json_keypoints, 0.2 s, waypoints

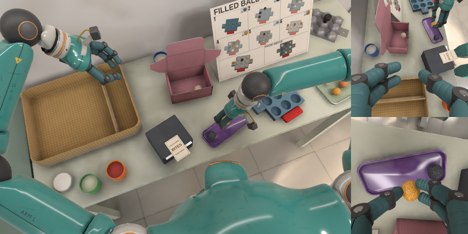R 361 -99 72, 6 16 -99, -31 94 13, 19, tips 0 -18 145, 12 17 147, -12 20 146. L 482 206 311, 2 -57 -82, -100 -2 -1, 25, tips 0 22 145, 12 -20 146, -12 -20 146. Base. Camera 61 112 885, 40 -5 -92, -22 -97 -4
{"right": {"points": [354.2, -118.0, 189.9, 367.6, -117.2, 69.0, 355.4, -80.7, 74.2], "thumb": [0.0, -17.9, 145.1], "index": [11.5, 16.7, 146.5], "middle": [-11.5, 19.5, 146.1]}, "left": {"points": [479.3, 274.1, 409.6, 459.0, 205.5, 310.6, 504.3, 206.5, 311.0], "thumb": [0.0, 22.0, 145.0], "index": [11.5, -20.5, 146.1], "middle": [-11.5, -20.5, 146.1]}, "base": [0.0, 0.0, 0.000]}

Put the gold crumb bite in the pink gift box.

{"right": {"points": [444.2, -64.9, 222.5, 454.8, -71.4, 101.7, 441.2, -37.4, 104.3], "thumb": [0.0, -16.4, 144.7], "index": [11.5, 15.4, 146.2], "middle": [-11.5, 20.0, 146.3]}, "left": {"points": [480.1, 275.1, 409.2, 459.0, 206.3, 310.5, 504.9, 207.5, 310.5], "thumb": [0.0, 22.2, 145.0], "index": [11.5, -20.8, 146.2], "middle": [-11.5, -20.8, 146.2]}, "base": [-0.4, 0.2, 0.000]}
